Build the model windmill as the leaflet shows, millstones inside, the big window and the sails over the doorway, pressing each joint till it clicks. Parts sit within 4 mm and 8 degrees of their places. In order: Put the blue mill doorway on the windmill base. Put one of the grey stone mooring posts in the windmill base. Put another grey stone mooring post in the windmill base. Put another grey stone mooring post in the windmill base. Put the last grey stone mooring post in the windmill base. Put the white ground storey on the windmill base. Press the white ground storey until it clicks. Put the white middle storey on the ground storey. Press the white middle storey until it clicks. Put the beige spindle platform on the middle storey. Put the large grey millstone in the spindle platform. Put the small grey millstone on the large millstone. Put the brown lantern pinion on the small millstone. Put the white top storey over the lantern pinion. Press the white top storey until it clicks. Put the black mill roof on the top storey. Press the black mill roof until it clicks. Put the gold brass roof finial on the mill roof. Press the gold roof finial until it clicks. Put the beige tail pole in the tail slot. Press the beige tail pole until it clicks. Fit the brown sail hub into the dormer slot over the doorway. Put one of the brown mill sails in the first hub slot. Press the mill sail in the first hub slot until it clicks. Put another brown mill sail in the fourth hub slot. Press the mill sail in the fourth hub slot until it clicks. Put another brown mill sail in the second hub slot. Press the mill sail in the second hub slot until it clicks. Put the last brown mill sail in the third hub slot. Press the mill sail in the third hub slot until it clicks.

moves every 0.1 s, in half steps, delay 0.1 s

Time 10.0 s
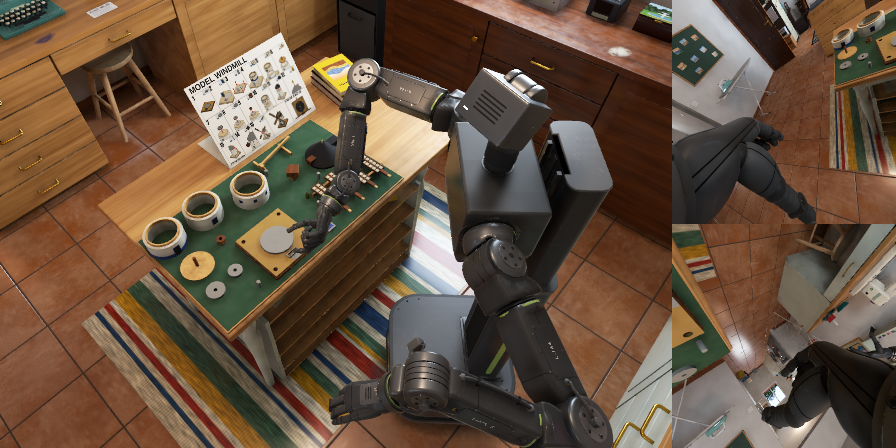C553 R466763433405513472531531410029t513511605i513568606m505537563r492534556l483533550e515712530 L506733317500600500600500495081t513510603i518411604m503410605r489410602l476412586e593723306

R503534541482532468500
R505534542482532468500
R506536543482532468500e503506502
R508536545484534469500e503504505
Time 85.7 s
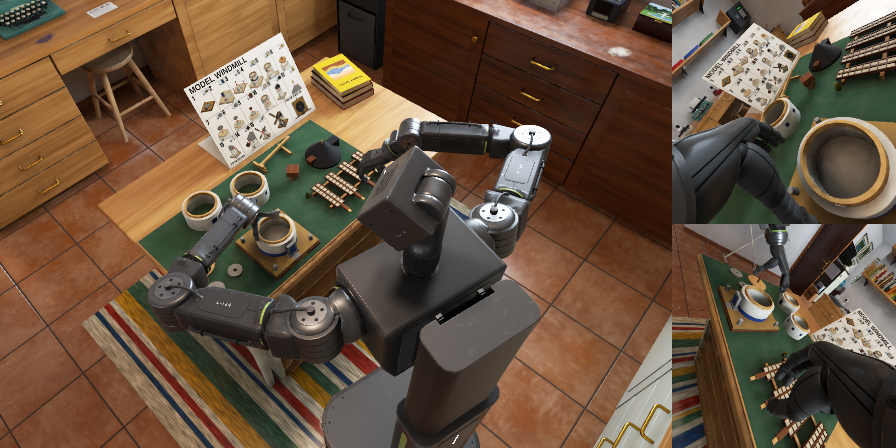C553 R519769489500600500401500516023t512521605i520557606m505558606r492534555l482533549e613719465 L431779460500600501520501402081t513518599i517418606m503415605r489417602l477423591e413723366

L373512534i500510500m500512500r500513500l500512500
L375506544500496500500i500511500m500512500r500513500l500504500
L380502550500494500500i500511500m500512500r500512500l500504500
L385502557500490500500i500511500m500512500r500505500
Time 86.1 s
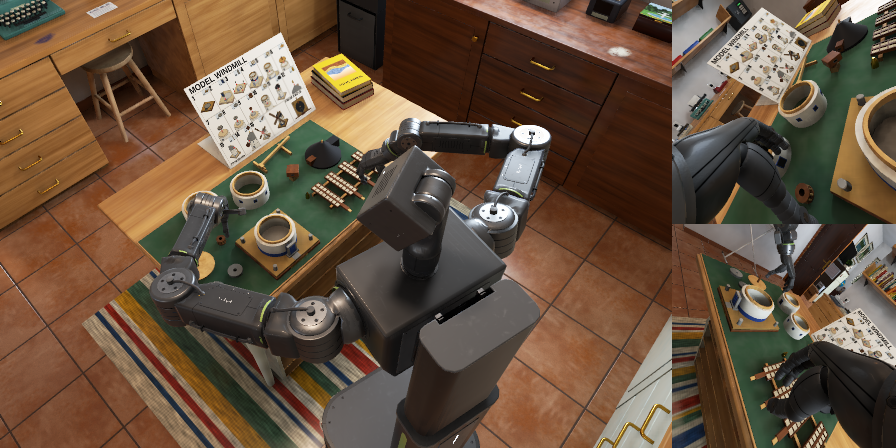C553 R519769489500600500401500516023t512521605i520557606m505558606r492534555l482533549e613719465 L409782467500600501520501402076t513518599i517431606m503430605r489433602l477435592e414722369

L405510552500488503500t500488504i500503499m500501499l500499500
L434522542500486503500t500466506i500512497m500505498r500501500l500499500
L463524524t500497502i500502500m500503500r500503500l500501500
L484516510t500502501
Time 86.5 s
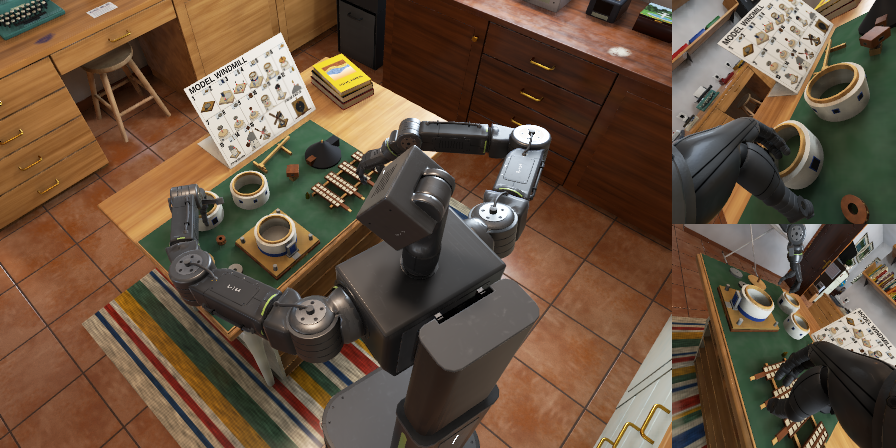C553 R518769489500600500401500516023t512521605i520557606m505558606r492534555l482533549e613719465 L394784475500600500526500403046t513499605i517443604m503438604r489437602l477436592e420725381

L496506502502496501500t500504499
L500502500t500495500
Lt500491500
Lt500489500
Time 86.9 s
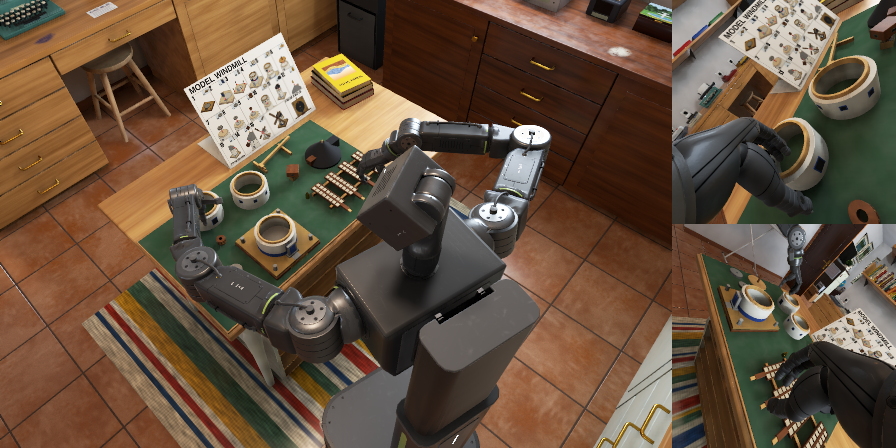C553 R519769489500600500401500516023t512521605i520557606m505558606r492534555l482533549e613719465 L392786476500600501528501404049t513502604i517441605m503440605r489440602l477438592e422727384

Lt500487500
Lt500486500
Lt500491500i500502500m500501500
Lt501477496i500512497m500507499
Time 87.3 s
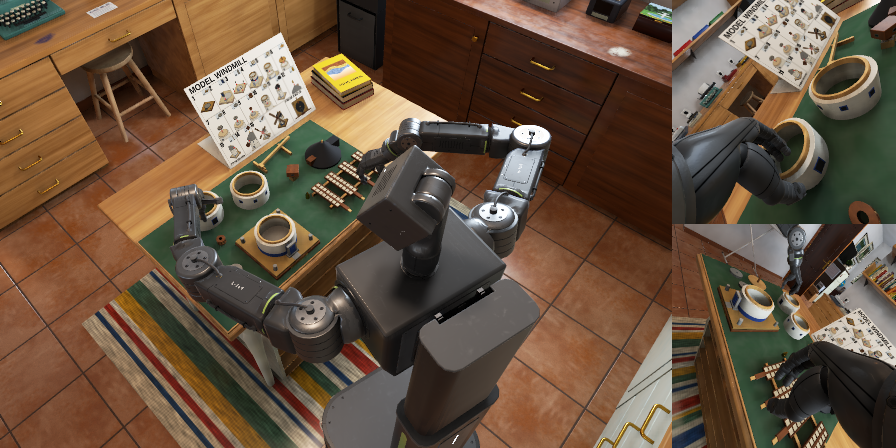C553 R519769489500600500401500516023t512521605i520557606m505558606r492534555l482533549e613719465 L392786477500600501528501404034t513487604i517441605m503440605r489440602l477438592e423727385

L502498497t500498500i501500500m500501500
Lt500495500i500499500m500501500
L502500497t499506501i500493501m500496500
L502512497
